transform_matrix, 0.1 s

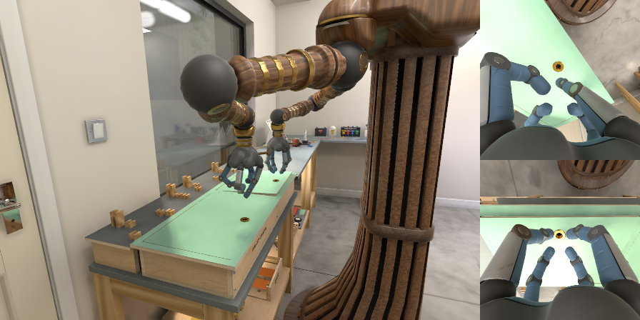R 389 -266 88, 0 0 -100, 71 70 0, 40, tips 0 -30 179, 30 0 179, 0 30 179, -30 0 179. L 399 219 119, 0 -1 -100, -100 -7 0, 15, tips 0 1 179, 34 0 132, 0 -34 132, -34 0 132. Base. Camera 79 1082 452, 36 -91 -22, -93 -36 -3
right matrix: -0.702 0.713 -0.003 0.389 0.713 0.702 0.002 -0.266 0.004 -0.001 -1.000 0.088; gripper: 0.040; thumb: 0.000 -0.030 0.179; index: 0.030 0.000 0.179; middle: 0.000 0.030 0.179; ring: -0.030 0.000 0.179
left matrix: 0.072 -0.997 0.000 0.399 -0.997 -0.072 -0.005 0.219 0.005 0.000 -1.000 0.119; gripper: 0.015; thumb: 0.000 0.001 0.179; index: 0.034 0.000 0.132; middle: 0.000 -0.034 0.132; ring: -0.034 0.000 0.132
base: 0.000 0.000 0.000

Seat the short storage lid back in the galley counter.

right matrix: -0.701 0.713 -0.013 0.383 0.713 0.702 0.002 -0.260 0.011 -0.008 -1.000 0.086; index: 0.031 0.000 0.179; ring: -0.030 0.000 0.178
left thumb: 0.000 0.000 0.179; index: 0.035 0.000 0.132; ring: -0.034 0.000 0.133
